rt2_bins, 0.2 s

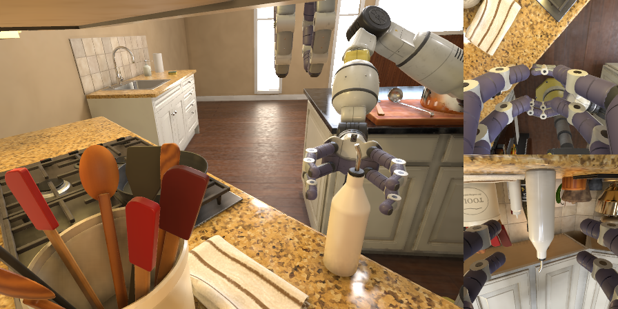R 667 257 111, 28 96 0, -96 28 0, 124, tips 29 -75 235, 29 75 235, -29 75 235, -29 -75 235. L 790 224 369, 0 0 -100, 0 -100 0, 35, tips 29 31 234, 29 -30 234, -29 -31 234, -29 30 234. Camera 847 767 427, 13 -90 -42, -99 -12 -4

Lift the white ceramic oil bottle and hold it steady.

0 130 134 127 128 128 128 125 128 137 128 128 119 128 128 119 128 128 137 128 128 128 128 128 128 128 210 128 128 128 128 128 128 128 128 128 128 128 128
